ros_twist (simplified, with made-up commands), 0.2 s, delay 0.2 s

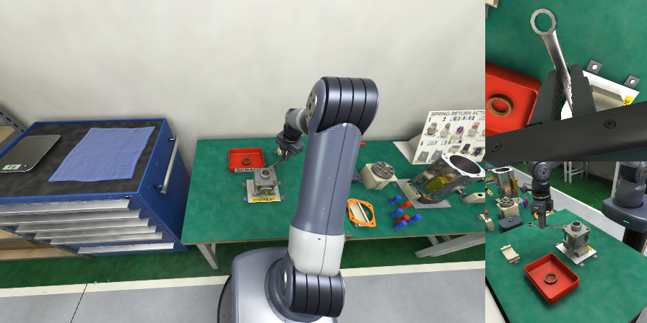R 555 -76 134, 5 -2 -100, -78 -62 -3, 13. Base. Head -3 50. Camera 20 151 753, 64 -3 -77, -5 -100 0

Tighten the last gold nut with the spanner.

twist: {linear: {x: -0.046, y: -0.017, z: 0.001}, angular: {x: -0.01, y: 0.01, z: -0.53}}
gripper: {position: 0.000}
cmd_vel: {linear: {x: 0.000, y: 0.000}, angular: {z: 0.00}}
head: {pan: 0.00, tilt: 0.00}
